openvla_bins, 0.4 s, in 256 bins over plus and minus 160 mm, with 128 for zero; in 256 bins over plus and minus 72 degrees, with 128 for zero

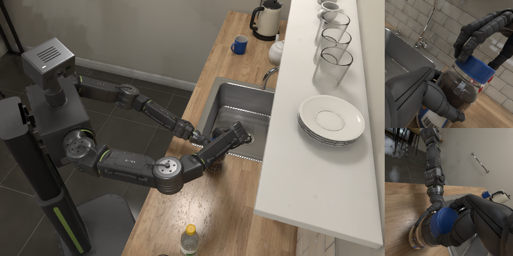R 108 66 1308, -4 66 75, -30 -73 62, 58, tips 11 7 105, 19 77 106, 3 79 105, -10 73 102, -23 74 92. L 106 119 1373, 37 85 -38, -92 28 -28, 71, tips 13 1 105, 18 -86 105, 4 -79 106, -10 -79 103, -23 -81 89. Camera 1184, 4 -66 -75

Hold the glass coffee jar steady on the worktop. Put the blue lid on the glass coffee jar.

126 127 130 125 178 185 137 129 128 127 128 128 128 128 128 128 128 128 128 128 128 128 127 128 128 128 128 128 176 128 128 128 128 128 128 128 128 128 128 128 128 128 128 128
